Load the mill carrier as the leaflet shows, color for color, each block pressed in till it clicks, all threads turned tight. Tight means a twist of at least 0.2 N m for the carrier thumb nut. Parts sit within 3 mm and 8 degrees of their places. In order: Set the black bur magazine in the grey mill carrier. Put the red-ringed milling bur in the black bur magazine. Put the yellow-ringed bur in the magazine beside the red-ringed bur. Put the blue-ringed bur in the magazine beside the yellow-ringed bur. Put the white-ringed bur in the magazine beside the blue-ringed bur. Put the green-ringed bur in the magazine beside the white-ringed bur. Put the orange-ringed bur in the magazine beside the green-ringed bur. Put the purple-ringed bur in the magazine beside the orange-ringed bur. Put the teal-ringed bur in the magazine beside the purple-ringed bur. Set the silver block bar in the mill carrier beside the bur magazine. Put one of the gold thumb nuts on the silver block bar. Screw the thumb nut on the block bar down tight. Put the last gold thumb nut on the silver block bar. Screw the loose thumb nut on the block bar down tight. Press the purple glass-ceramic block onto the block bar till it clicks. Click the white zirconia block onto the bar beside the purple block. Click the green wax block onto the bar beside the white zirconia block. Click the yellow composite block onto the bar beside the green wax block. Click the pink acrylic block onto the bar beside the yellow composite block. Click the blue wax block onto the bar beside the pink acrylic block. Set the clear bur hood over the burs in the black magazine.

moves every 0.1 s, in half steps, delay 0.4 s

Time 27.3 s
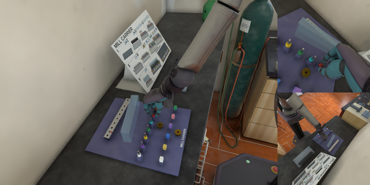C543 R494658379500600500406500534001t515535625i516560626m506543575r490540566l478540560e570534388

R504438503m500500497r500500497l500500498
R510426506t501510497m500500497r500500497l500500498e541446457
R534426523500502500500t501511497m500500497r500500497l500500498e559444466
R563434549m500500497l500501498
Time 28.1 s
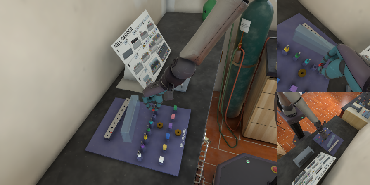C543 R496646380500600500406500534000t515536624i516559625m506544568r491540560l479540554e579523381

R552492640499504503500i502489496m500501498
R542492642i502488496r500502499
R538492647499504503500
R535492646t501513496
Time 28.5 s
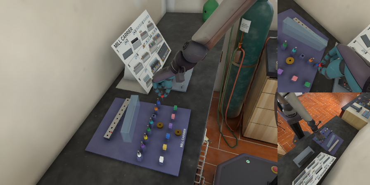C543 R508641395500600500407500536000t515536624i516558625m506544564r490541557l478541552e589519383

R531502643500504500500
R529516633
R523534600
R516544564501502502500
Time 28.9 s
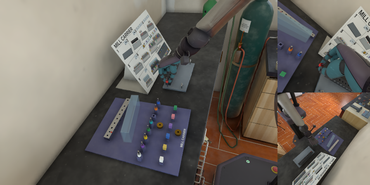C543 R514640417499600499407499537001t515536624i516558625m506545563r490542556l478542551e591520387

R509536531
hold
R502508504
hold
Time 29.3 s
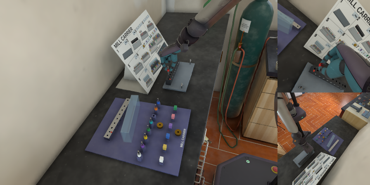C543 R518643436499600499408499538000t515537624i516559625m506545563r490543556l478542551e590525395

hold
hold
hold
R504502498
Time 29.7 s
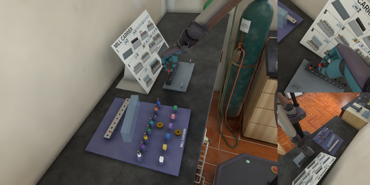C543 R518647439498600500408498539000t515537624i516559625m506545563r490543556l478542551e592527400

R503506496
R503508496
R501508497
R502506499
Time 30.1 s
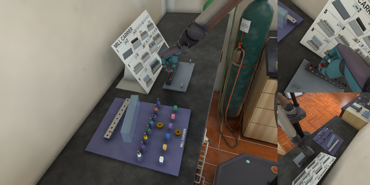C543 R518647439498600500408498539000t515537624i516559625m506545563r490543556l478542551e592527400

R502504499
R502504499
R502504499
R502508499
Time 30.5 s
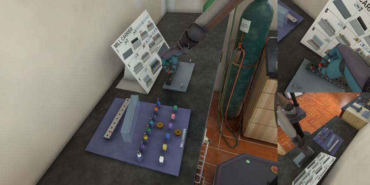C543 R519648439498600500408498539000t515537624i516559625m506545563r490543556l478542551e593528402

R502510499
R502512499
R502512499
R502514499
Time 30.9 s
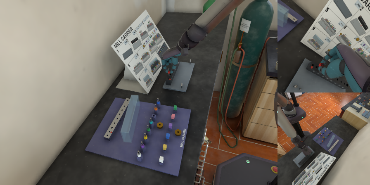C543 R519649439498600500408498539000t515537624i516559625m506545563r490543556l478542551e594529403

R501514497
R502514499
R502514499
R502514499
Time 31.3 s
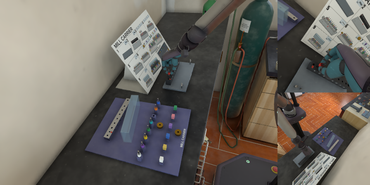C543 R519651439498600500408498539000t515537624i516559625m506545563r490543556l478542551e595531406

R501514497
hold
hold
R502502499
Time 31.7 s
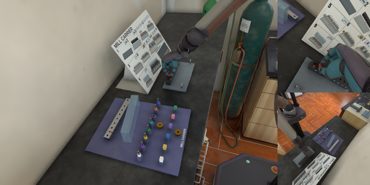C543 R519654439498600500408498539000t515537624i516559625m506545563r490543556l478542551e597533409

hold
hold
hold
hold
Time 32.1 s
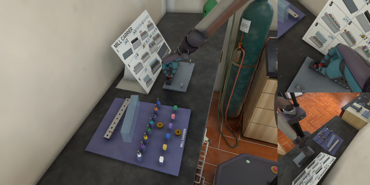C543 R519655439498600500408498539000t515537624i516559625m506545563r490543556l478542551e598535411

Rt501506498i501494498
Rt500501500i500500501
Rt500498500i500502500
Rt500496500i500504500
Rt500492500i499506499m500500502r500499502l500499501
Rm500497504r500497503l500499504
Rt500496500m500500505r500498506l500499503
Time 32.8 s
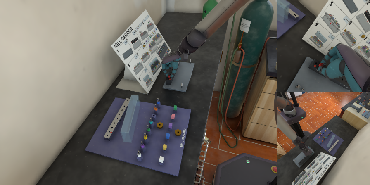C543 R519655439498600500408498539002t515535625i516560626m506545563r490543556l478542551e598535411

Rt500499500m500498505r500499504l501499505
R502488495m500500507r500500503
R498472487i500499500r500500502l501499504
R487460462r500500502l500500502
